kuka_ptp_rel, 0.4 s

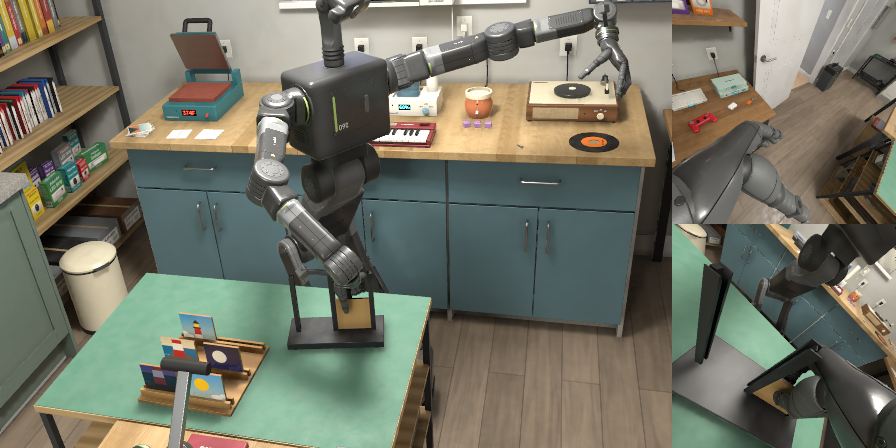R joints 79 40 -108 49 127 -92 -138, 457 -342 97, 0 0 -100, -78 63 0, 2, tips 15 37 124, 24 54 125, 6 54 124, -10 43 56, -22 42 51. L joints -67 124 64 15 145 -92 -4, 499 574 450, -2 -74 -67, -94 -21 25, 96, tips 15 12 123, 21 -106 124, 4 -106 125, -13 -107 122, -28 -104 102. Torso joints 389. Base. Camera 1719 -1150 1215, -73 46 -50, 58 81 -9

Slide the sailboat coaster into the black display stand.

R: PTP_REL {A1 -0.58, A2 -0.57, A3 0.17, A4 -1.13, A5 -0.06, A6 -0.03, A7 -0.54}
R: GRIP(0.0)
R: SET_thumb({thumb_x -1.0, thumb_y -4.9, thumb_z 2.2})
R: SET_index({index_x 1.3, index_y 3.1, index_z 1.0})
R: SET_middle({middle_x 0.3, middle_y 1.1, middle_z 1.3})
L: PTP_REL {A1 -0.07, A2 0.11, A3 0.01, A4 -0.10, A5 0.02, A6 0.00, A7 0.01}
